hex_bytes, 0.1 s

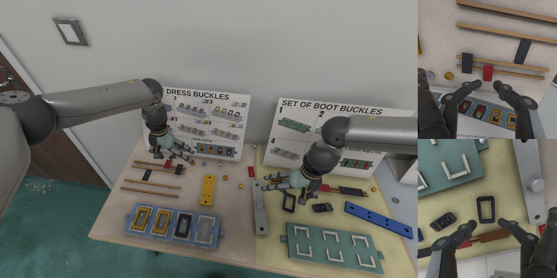R 296 652 313, -1 100 1, -93 -1 36, 38, tips 0 -29 145, 23 102 129, 0 27 147, -23 102 129. L -171 646 473, -1 100 0, -100 -1 8, 20, tips 0 20 145, 23 -103 129, 0 -18 146, -23 -102 129. Base. Head -3 49. Camera 711, 0 75 66, 100 0 0

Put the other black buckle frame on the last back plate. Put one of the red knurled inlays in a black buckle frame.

800800800800800800B2E800800800800800800800800800800800800800800800800800800D6A800800800800800800800800800800800800800800800800800
